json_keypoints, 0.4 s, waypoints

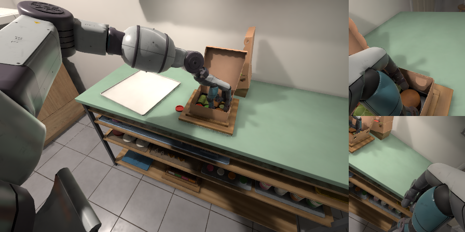R 522 -250 292, 1 0 -100, 93 38 1, 22, tips 21 36 153, 30 80 154, 6 79 154. L 744 281 67, -16 -32 -93, -91 41 2, 24, tips 23 -26 154, 22 -88 155, 9 -55 85. Base. Head 44 44. Camera 216 57 538, 52 50 -69, 69 -72 0
{"right": {"points": [520.9, -250.0, 412.0, 502.0, -257.8, 291.9, 541.2, -241.9, 292.1], "thumb": [21.3, 36.4, 153.0], "index": [30.2, 79.5, 154.4], "middle": [6.3, 78.8, 154.3]}, "left": {"points": [764.1, 319.4, 179.0, 724.2, 289.7, 67.6, 764.5, 271.4, 66.8], "thumb": [22.5, -26.5, 153.7], "index": [22.3, -87.7, 154.8], "middle": [8.6, -54.6, 84.8]}, "base": [0.0, 0.0, 0.000], "head": [0.767, 0.767]}

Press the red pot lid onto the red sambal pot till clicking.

{"right": {"thumb": [21.4, 36.5, 153.0], "middle": [6.3, 78.9, 154.2]}, "left": {"points": [764.1, 319.5, 179.1, 720.8, 291.4, 67.8, 767.9, 270.1, 66.9], "thumb": [21.5, -21.6, 153.7], "index": [21.3, -92.6, 154.6], "middle": [8.6, -54.6, 89.9]}, "head": [0.766, 0.766]}
